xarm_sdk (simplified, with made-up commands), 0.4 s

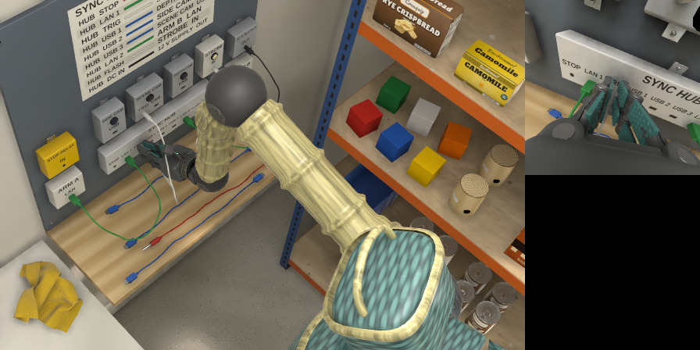R 866 -268 173, 92 8 -38, 9 -100 1, 11. Base. Camera 41 466 1696, 30 -48 -82, -76 -65 11
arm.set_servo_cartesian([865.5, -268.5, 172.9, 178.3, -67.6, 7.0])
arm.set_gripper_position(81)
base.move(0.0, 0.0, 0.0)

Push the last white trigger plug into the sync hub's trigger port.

arm.set_servo_cartesian([878.6, -268.0, 173.6, 179.9, -65.0, 6.0])
arm.set_gripper_position(41)
base.move(0.1, 0.0, 0.0)
